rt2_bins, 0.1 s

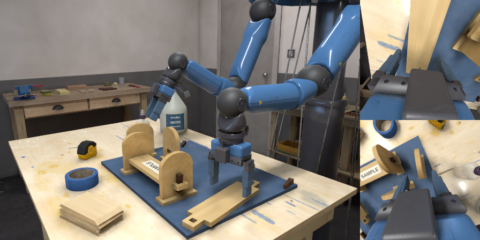R 642 -254 170, 48 -13 -87, -25 -97 0, 60. L 654 177 58, 0 0 -100, 18 -98 0, 94. Base. Camera 1161 676 412, -56 -80 -24, -82 58 -2

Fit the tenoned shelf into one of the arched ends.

0 130 127 123 128 128 128 163 128 128 125 128 128 128 0 128 128 128
